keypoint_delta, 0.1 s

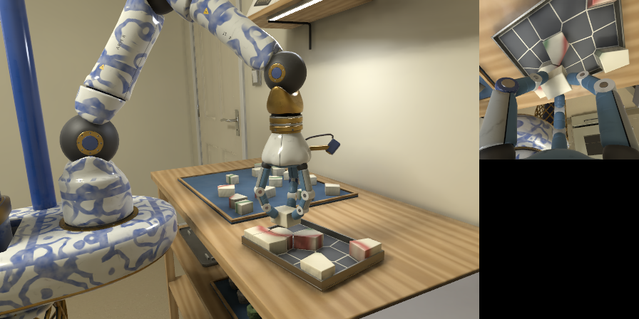R 81 221 608, 0 100 1, -39 1 -92, 33, tips 0 -27 146, 19 11 146, -22 14 147. Base. Camera 310, -1 19 98, 100 4 0

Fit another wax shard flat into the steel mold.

R496504464494500484503499513t500506498i494497497m508493497 B500500500
